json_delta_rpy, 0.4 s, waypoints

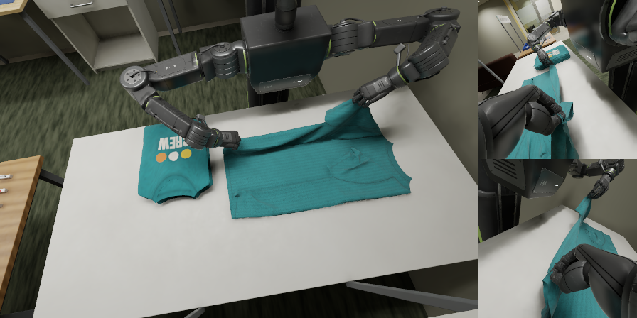R 272 -239 85, -29 0 -96, 1 100 -1, 0, tips 15 42 101, 18 51 107, 5 47 106, -10 41 103, -23 42 91. L 266 226 204, -30 0 -96, -18 98 6, 0, tips 10 -43 100, 18 -45 105, 6 -49 107, -11 -40 102, -23 -42 92. Base. Camera 728 -221 815, -45 0 -89, 16 98 -8

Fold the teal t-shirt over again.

{"right": {"position": {"x": -12.2, "y": 1.0, "z": -3.8}, "rotation": {"roll": 0.3, "pitch": -2.6, "yaw": 0.0}, "thumb": {"thumb_x": 3.5, "thumb_y": 27.5, "thumb_z": -19.2}, "index": {"index_x": -1.2, "index_y": -26.7, "index_z": -12.6}, "middle": {"middle_x": -0.8, "middle_y": -11.9, "middle_z": -6.2}, "ring": {"ring_x": 0.0, "ring_y": 0.4, "ring_z": 0.0}, "little": {"little_x": 0.1, "little_y": 0.0, "little_z": 0.0}}, "left": {"position": {"x": -35.3, "y": 0.2, "z": -8.7}, "rotation": {"roll": 1.2, "pitch": 0.6, "yaw": 3.3}, "thumb": {"thumb_x": 8.3, "thumb_y": -25.6, "thumb_z": -17.9}, "index": {"index_x": -2.3, "index_y": 20.1, "index_z": -11.2}, "middle": {"middle_x": -1.4, "middle_y": 14.8, "middle_z": -7.8}, "ring": {"ring_x": 0.2, "ring_y": 0.4, "ring_z": 0.0}, "little": {"little_x": 0.1, "little_y": -0.5, "little_z": 0.0}}, "base": {"forward": 0.1, "left": 0.0, "turn_left": 0.0}}
